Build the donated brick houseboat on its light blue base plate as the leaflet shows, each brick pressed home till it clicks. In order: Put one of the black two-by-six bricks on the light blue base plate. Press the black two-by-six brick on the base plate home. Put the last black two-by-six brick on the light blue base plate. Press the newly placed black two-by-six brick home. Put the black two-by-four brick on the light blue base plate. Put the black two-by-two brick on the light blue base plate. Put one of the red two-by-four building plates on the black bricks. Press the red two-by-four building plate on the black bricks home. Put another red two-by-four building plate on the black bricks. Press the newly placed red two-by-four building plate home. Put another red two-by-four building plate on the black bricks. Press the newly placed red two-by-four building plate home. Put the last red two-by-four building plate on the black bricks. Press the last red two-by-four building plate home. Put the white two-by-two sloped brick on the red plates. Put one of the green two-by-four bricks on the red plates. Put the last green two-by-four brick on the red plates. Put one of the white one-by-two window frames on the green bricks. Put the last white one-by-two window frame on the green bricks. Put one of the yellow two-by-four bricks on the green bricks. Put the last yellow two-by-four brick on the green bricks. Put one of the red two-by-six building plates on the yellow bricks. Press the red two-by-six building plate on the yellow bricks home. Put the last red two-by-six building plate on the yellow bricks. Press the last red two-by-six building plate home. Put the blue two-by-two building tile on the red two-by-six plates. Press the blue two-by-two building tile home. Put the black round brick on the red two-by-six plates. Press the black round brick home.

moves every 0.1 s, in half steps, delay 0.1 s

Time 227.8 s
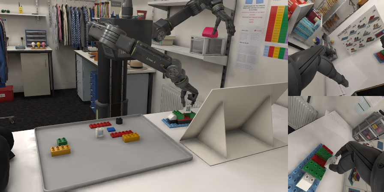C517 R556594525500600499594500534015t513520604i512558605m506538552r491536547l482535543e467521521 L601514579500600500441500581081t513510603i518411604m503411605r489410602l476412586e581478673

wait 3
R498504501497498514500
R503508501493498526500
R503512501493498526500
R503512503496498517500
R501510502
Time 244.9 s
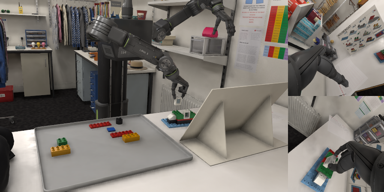C517 R547589534499600500594501534015t517520604i517558605m506538552r491536547l482535543e457513518 L602514579500600500441500581081t513510603i518411604m503411605r489410602l476412586e581478673

R518534513e531524509
R503524503e512516504
hold
hold
hold
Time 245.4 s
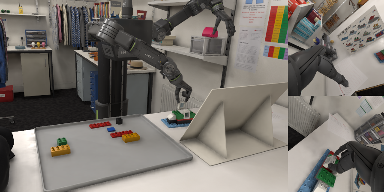C517 R551594536500600500594500533015t517520604i517558605m506538552r491536547l482535543e464516520 L601514579500600500441500581081t513510603i518411604m503411605r489410602l476412586e581478673

hold
hold
hold
R494498500
hold
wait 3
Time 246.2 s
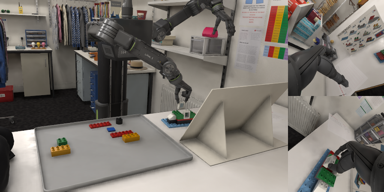C517 R551594536500600500594500533015t517520604i517558605m506538552r491536547l482535543e464516520 L601514579500600500441500581081t513510603i518411604m503411605r489410602l476412586e581478673

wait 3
R503504501489498511500
R508508499479498519500
R510512498477498519500
R509512501
R504508500493500505500e515508507
R501504502497500499500e502516499
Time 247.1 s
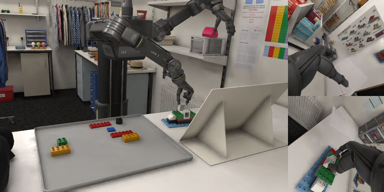C517 R553596535491599489594512533015t517520604i517558605m506538552r491536547l482535543e471513523 L602514579500600500441500581081t513510603i518411604m503411605r489410602l476412586e581478673

R494500500501500491500e481518490
R489502500506500481500
R487506499507500478500
R487508499507500480500
R489512500504500488500
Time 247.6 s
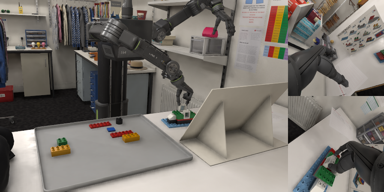C517 R552597535498600491594505533015t517520604i517558605m506538552r491536547l482535543e467516521 L601514579500600500441500581081t513510603i518411604m503411605r489410602l476412586e581478673

R493512498
R496508500501500497500
hold
hold
hold
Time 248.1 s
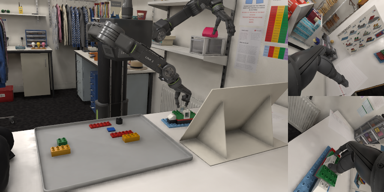C517 R552599535503600493594499533015t517520604i517558605m506538552r491536547l482535543e465519520 L601514579500600500441500581081t513510603i518411604m503411605r489410602l476412586e581478673

hold
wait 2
R497504503498500501500
R497510503496500501500
R497516503
R496516501
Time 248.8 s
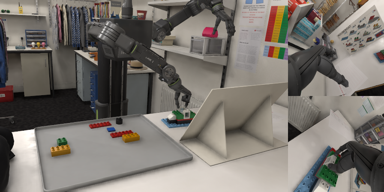C517 R552600535503600492594500533015t517520604i517558605m506538552r491536547l482535543e465519520 L601514579500600500441500581081t513510603i518411604m503411605r489410602l476412586e581478673

R496516501
R496516500
hold
hold
hold
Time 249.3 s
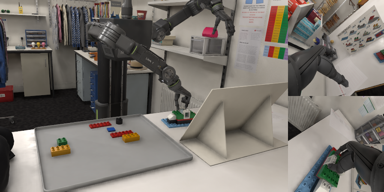C517 R552602535503600491594500533015t517520604i516558605m506538552r491536547l482535543e466520520 L601513579500600500441500581081t513510603i518411604m503411605r489410602l476412586e581478673

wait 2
R496506500e504500500
R496500500t503522493i500477492e503496501
Rt501508498i499492498e503496501
Rt500499500i501500500
Rt500499500i501501500
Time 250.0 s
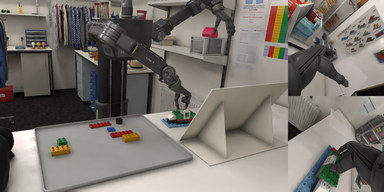C517 R552602535503600492594500533016t517519604i516559605m506538552r491536547l482535543e466519521 L601514579500600500441500581081t513510603i518411604m503411605r489410602l476412586e581478673

Rt500499500i501502500
R496500501t500498500i500502500
Rt499494500i500504500m500500502r500500501l500500501
Rt498495500i498506500m500499505r500499504
Rt497497500i497504500m500498506r500499503l500498504
